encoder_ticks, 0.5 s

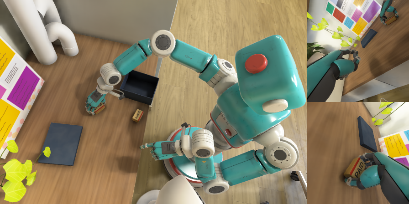R joints -55 126 41 70 128 -29 -22, 480 -294 11, 0 0 -100, 96 29 0, 40, tips 10 7 82, 14 56 83, 3 57 83, -9 53 80, -18 52 72. L joints 56 -2 -36 124 9 -105 22, 390 -36 106, 28 -13 -95, -86 41 -31, 0, tips 22 -52 62, 19 -73 80, 4 -26 42, -6 -25 39, -15 -25 36. Torso joints 102. Camera 537 60 725, -33 -35 -88, -87 48 13
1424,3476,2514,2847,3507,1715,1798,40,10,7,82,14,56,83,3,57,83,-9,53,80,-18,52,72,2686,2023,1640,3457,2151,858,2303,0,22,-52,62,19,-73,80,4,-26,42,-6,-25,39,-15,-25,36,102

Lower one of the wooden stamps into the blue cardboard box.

1487,3469,2499,2865,3490,1674,1823,25,11,29,77,14,43,81,3,48,81,-8,51,79,-18,51,72,2686,2023,1640,3458,2151,858,2303,0,22,-52,62,19,-73,80,3,-27,42,-6,-25,39,-15,-25,36,102
